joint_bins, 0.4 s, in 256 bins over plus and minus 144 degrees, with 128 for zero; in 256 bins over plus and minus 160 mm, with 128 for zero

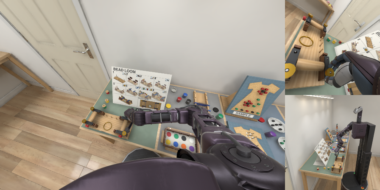R joints 40 28 -86 116 12 -70 59, 366 41 87, 0 0 -100, 84 55 0, 21, tips 14 22 104, 20 56 105, 5 56 105, -8 36 47, -18 35 42. Torso joints 787. Base. Head -8 55. Camera 122 -11 698, 57 -8 -82, -14 -99 0

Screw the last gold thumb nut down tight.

148 129 110 119 164 157 86 100 128 124 128 128 131 128 128 132 128 128 127 132 128 127 131 128 128 128 128 128 128
